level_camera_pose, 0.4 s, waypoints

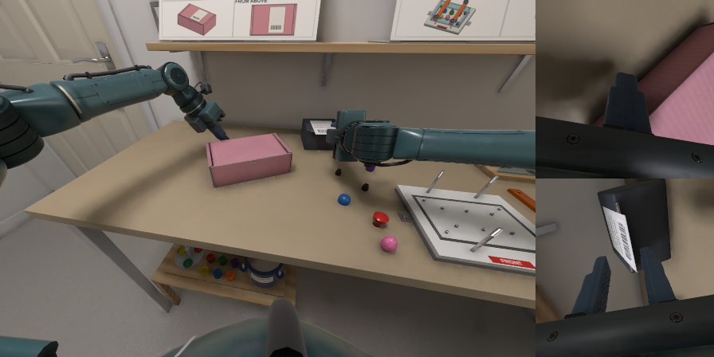R 189 210 475, 4 34 94, 0 94 -34, 32. L -135 257 526, 46 86 21, 80 -31 -51, 0. Base. Camera 309, 0 62 79, 100 0 0
R547552369504534594500594466032 L466564382546586521580469449000 B500500500

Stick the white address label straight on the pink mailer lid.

R546558380503534594501594466029
